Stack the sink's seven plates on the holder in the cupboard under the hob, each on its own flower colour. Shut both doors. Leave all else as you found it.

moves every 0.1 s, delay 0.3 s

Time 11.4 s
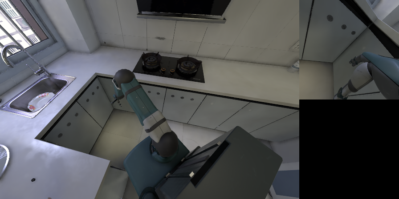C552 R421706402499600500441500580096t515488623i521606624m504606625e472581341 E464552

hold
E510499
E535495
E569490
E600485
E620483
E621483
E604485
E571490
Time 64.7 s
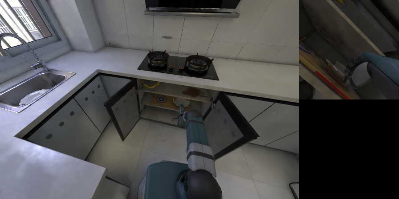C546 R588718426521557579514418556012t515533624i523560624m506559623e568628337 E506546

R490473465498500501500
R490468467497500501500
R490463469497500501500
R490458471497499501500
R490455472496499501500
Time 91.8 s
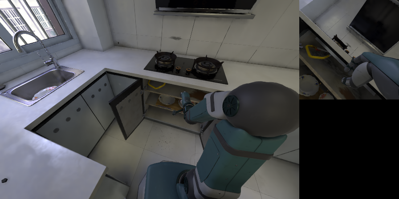C546 R562628380510576564511435575017t515530625i524563625m506563625e549537271 E506546

R508449497497502500500
R505467498498501500500
hold
hold
R501500500
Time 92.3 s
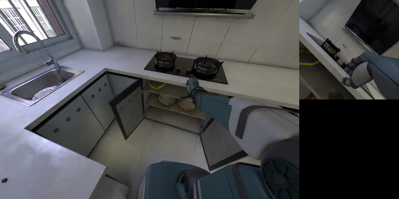C546 R566603378511580559514440578017t515530625i524563625m506563625e546535248 E506546

hold
B503500505
B509500513
B517500523
R499501501 B524501532
B530501541
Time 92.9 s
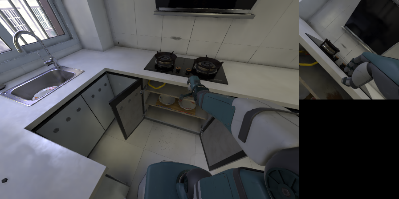C546 R566603378511580559514440579017t515530625i524563625m506563625e545535248 E506546

B536502549
B541502556
B546503563
R499500500 B550503569
B554504575
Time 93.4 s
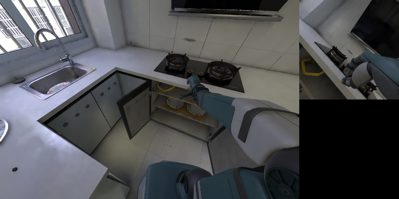C546 R565603378511580559514440579017t515530625i524563625m506563625e545535250 E506546

B557504578
B559504581
B560505583
B561505585
B560505583
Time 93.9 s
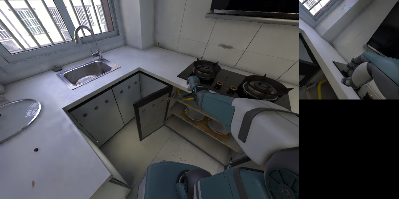C546 R565603378511580559514440579017t515530625i524563625m506563625e546535251 E506546

B559505581
B557505579
B554504574
B550504568
B546503563
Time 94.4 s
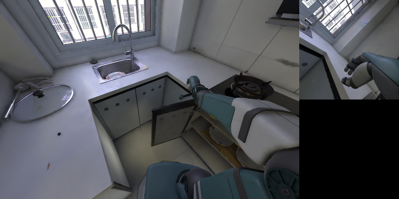C546 R565603378511580559514440579017t515530625i524563625m506563625e546535251 E506546

B542503557
B536503549
B530502541
R500499499 B523502530
R501500500 B517501521
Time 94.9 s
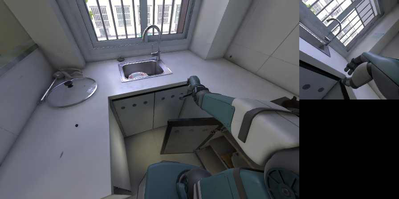C546 R565603378511580559514440579017t515530625i524563625m506563625e545535249 E506546

B510501513
R501499500
hold
hold
hold
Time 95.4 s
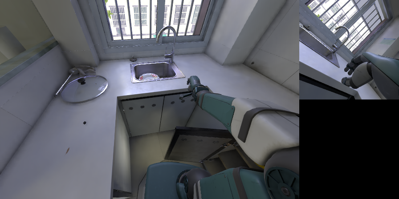C546 R566603378511580559514440579017t515530625i524563625m506563625e546535247 E506546

hold
hold
hold
hold
hold
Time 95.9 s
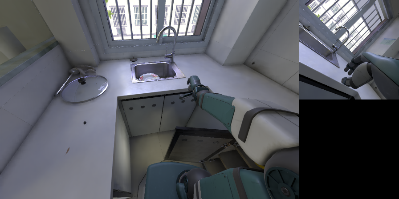C546 R566603378511580559514440579017t515530625i524563625m506563625e546535248 E506546

R489499519496497501500t500492500i500509501m500509501 B500500500
R478498538492494501500t500486500i500514501m500515501
R471499547490492501500i500513500m500513500
R468497544490492501500
R465497542490492501500
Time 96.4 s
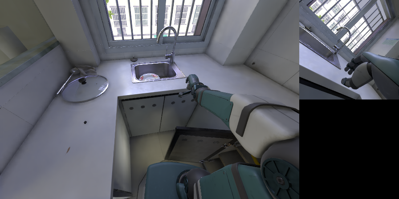C546 R562603385508583555511444582032t515524625i524570626m506571626e547535254 E506546

R464498542491493501500
R462498541491493501500
R460498539491493501500
R458499537491493500500
R457501536491493500500
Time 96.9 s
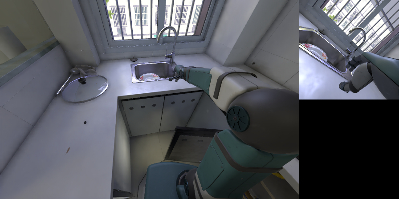C546 R544602407501592540500460592046t515517625i524578625m506578625e547538276 E506546

R456503535490493499500
R456505534490493499500
R456509533490494499500
R458514531489494499500
R464525528487495498500
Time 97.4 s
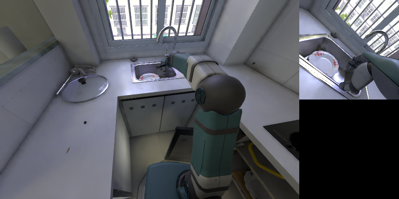C546 R523603425498598522488478597046t515517625i524578625m506578625e542548299 E506546

R471534524486496498500
R481537516488498498500
R489535507490499498500
R496533500492499499500
R499533497494500499500
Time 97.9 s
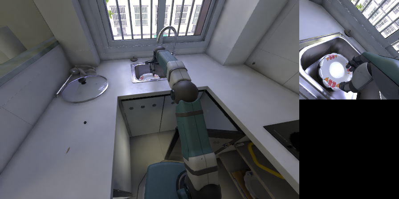C546 R506617437500600498480502598046t515517625i524578625m506578625e533572324 E506546

R500520497497500499500
R500507498
R500500500500500500500
hold
hold
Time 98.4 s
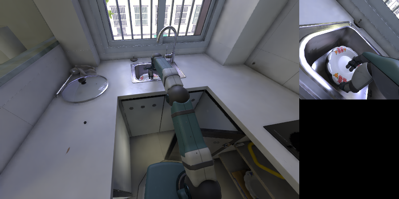C546 R505630436502599489480512597046t515517625i524578625m506578625e532580328 E506546

hold
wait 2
R501509500499500500500
R502517500
R503520500499500500500
R502516500499500500500
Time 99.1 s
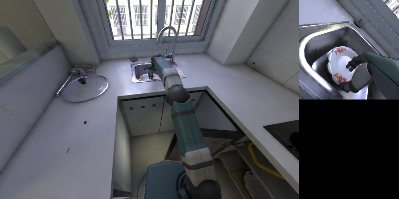C546 R505631436502599488480512597046t515517625i524578625m506578625e532580328 E506546

R501514500498500500500
R500513500
R500512500499500500500
R500511500
R500507500
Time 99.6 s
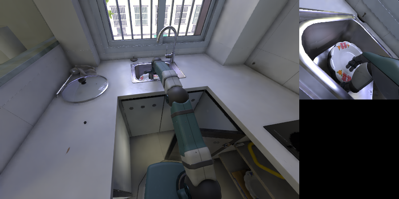C546 R506640436503599486480514597046t515517625i524578625m506578625e532582329 E506546

hold
hold
Rt500506500i500495500m500495500
hold
Rt500506500i500495500m500495500
Rt500505500i500495500m500498500
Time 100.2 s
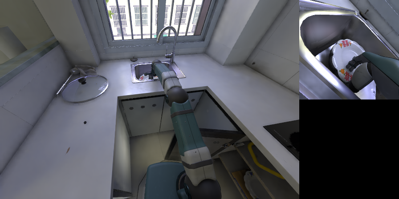C546 R506643436503599486480515597046t515517625i524577625m506578625e532583330 E506546

Rt500499500i500495500m500501500
Rt500507498i499498499m500497499
R500498501
R500494502t501509498i499498499m500495499
R499490504501500500500i500497500
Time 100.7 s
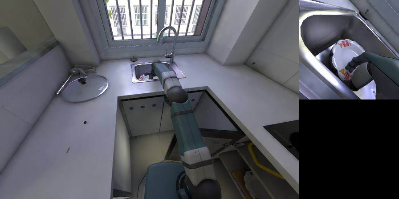C546 R506643436503599486480515597037t515521625i524571626m506574625e532583330 E506546

R499488504502500500500t501509499m500494499
R499488503503500501500t500508499i500497500
R500488503504500501500t500508499i500496500m499493498
R500487503505500501500t500508498i500495499m499492497
R500486504505500501500t500509498i500495499m500492497
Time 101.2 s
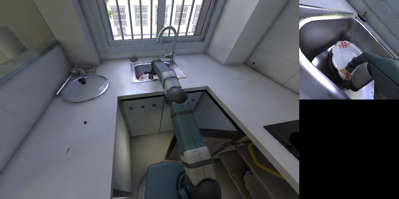C546 R506639438503599487480513597030t516526624i524570625m507572626e532583330 E506546

R499487503505500501500t500509498i499495499m500492498
R499487503505500501500t500508498m500493498
R500487503505500501500t499507498i499495499m499492497
R500486503506500501500t499508498i500494499m499491497
R500487502506500501500t500507499i500494499m500491497
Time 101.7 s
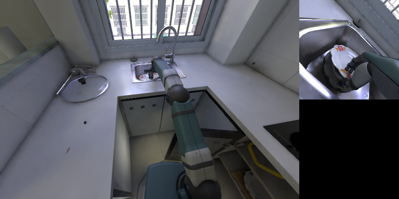C546 R505633440501600496480504598018t516533622i523565624m506567625e532578327 E506546

R500486501506500501500t500507498m500492497
R500486500506500501500t500508498i499494498m500492497
R501483500508500501500t500508498i499494498m500492497
R501478498511500502500t501508498m500494498
R502470496515500503500t501510497i499495499m500495499
